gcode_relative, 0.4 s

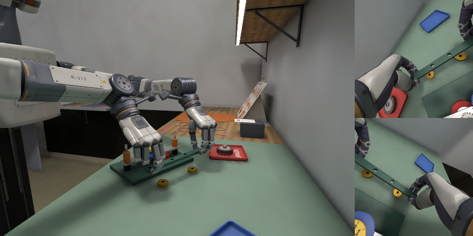R 615 -146 892, 3 5 -100, 85 -53 0, 15, tips 15 31 125, 24 62 125, 6 61 126, -10 40 61, -21 40 55. L 727 11 892, -3 -4 -100, -79 62 0, 15, tips 15 -32 125, 24 -62 126, 6 -62 125, -10 -40 62, -21 -40 56. Base. Camera 781 -603 1121, -20 96 -20, 98 20 0

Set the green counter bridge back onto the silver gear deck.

T1 G91 G1 X-56.9 Y41.9 Z47.0 A0.0 B0.0 C0.0 S0.1
T1 M100 (ring) 0.2 1.2 -3.9
T1 M100 (little) -0.8 -0.1 -2.3
T2 G91 G1 X-57.0 Y42.1 Z47.6 A0.1 B-0.2 C-0.4 S0.4
T2 M100 (ring) 0.1 0.2 -2.9
T2 M100 (little) -0.6 -0.1 -2.7
